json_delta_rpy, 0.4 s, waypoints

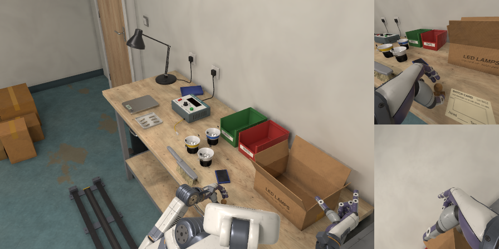R 499 35 370, 55 82 17, 76 -57 30, 72, tips 15 -12 123, 16 105 124, 6 44 74, -10 40 66, -21 39 60. L 361 436 65, 49 -38 -79, -73 -67 -13, 42, tips 15 -18 124, 24 -75 125, 7 -76 125, -10 -40 66, -21 -39 59. Base. Camera -284 -338 1161, 43 71 -56, 85 -53 -3

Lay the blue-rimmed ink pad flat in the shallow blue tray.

{"right": {"position": {"x": 0.1, "y": 0.1, "z": 0.2}, "thumb": {"thumb_x": -0.2, "thumb_y": 0.3, "thumb_z": 0.1}, "index": {"index_x": -0.1, "index_y": 0.1, "index_z": 0.2}, "middle": {"middle_x": -0.1, "middle_y": -0.8, "middle_z": 0.5}, "ring": {"ring_x": -0.2, "ring_y": 0.1, "ring_z": 0.5}, "little": {"little_x": 0.3, "little_y": 0.0, "little_z": -0.2}}, "left": {"grip": 0.27, "thumb": {"thumb_x": 0.1, "thumb_y": -7.7, "thumb_z": 0.3}, "index": {"index_x": 0.0, "index_y": 9.6, "index_z": -0.5}, "middle": {"middle_x": -0.3, "middle_y": 8.0, "middle_z": 0.3}, "ring": {"ring_x": -0.1, "ring_y": -0.2, "ring_z": -0.5}, "little": {"little_x": 0.1, "little_y": 0.0, "little_z": -0.3}}, "base": {"forward": 0.0, "left": 0.2, "turn_left": 0.0}}
